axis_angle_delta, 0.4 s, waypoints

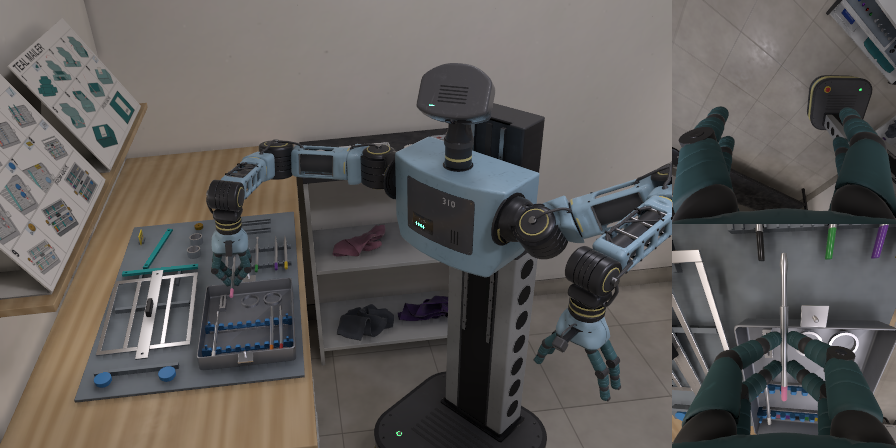R 496 -317 82, 6 -5 -100, -80 60 -8, 3, tips 19 -9 130, 19 10 131, -19 10 131, -19 -9 131. L 252 440 111, 0 0 -100, 0 -100 0, 112, tips 19 66 131, 19 -66 131, -19 -66 131, -19 66 131. Base. Camera 1131 837 980, -55 -66 -51, -74 67 -6

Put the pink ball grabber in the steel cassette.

right position: 7.9 8.3 -1.1; rotation: -0.45 -0.88 -0.15 1.8; gripper: 0.0; thumb: 0.0 0.7 -0.3; index: 0.0 -1.3 -0.6; middle: 0.0 -1.2 -0.6; ring: 0.0 1.2 -0.6
left position: 0.0 0.0 0.0; rotation: -0.99 0.13 0.06 0.2
base: 0.0 0.0 0.0
